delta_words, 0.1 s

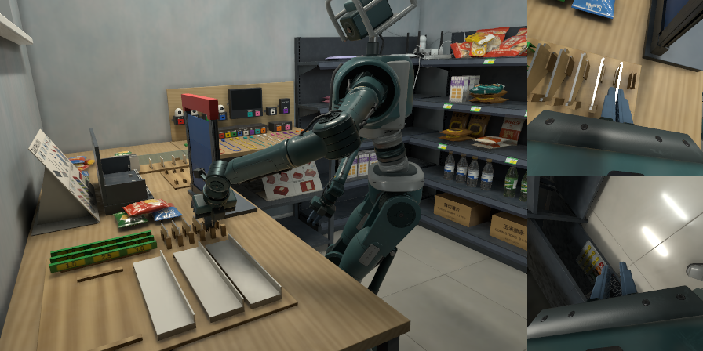R 200 717 1635, -47 84 27, 86 50 -5, 17. L -169 430 992, -25 82 52, 89 -1 45, 2. Base. Camera 1274, -1 28 96, 100 4 0

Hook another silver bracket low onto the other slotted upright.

L up 20 tipaway 0 close 2 B500500500
